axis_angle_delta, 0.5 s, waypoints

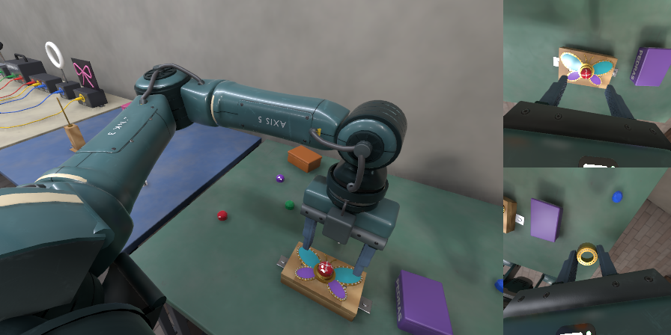R 443 -137 122, 0 0 -100, 74 -67 0, 36. L 358 107 97, -1 0 -100, 9 -100 0, 71. Base. Camera 97 56 427, 63 52 -58, 64 -77 0

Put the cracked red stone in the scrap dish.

right position: 0.0 0.0 0.0; gripper: 2.6
left position: 0.0 0.0 -1.0; rotation: 0.51 -0.86 0.05 0.5; gripper: 4.6
base: 0.0 0.0 0.0
